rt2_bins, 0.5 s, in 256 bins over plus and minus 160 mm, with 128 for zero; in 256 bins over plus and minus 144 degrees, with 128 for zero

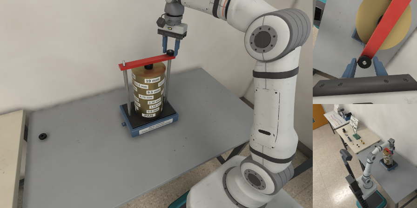R 604 -1 1148, 0 0 -100, 88 47 -1, 43. Base. Camera 68 422 1489, 59 -40 -70, -53 -85 3

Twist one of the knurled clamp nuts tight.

0 128 128 128 128 128 130 212 128 128 128
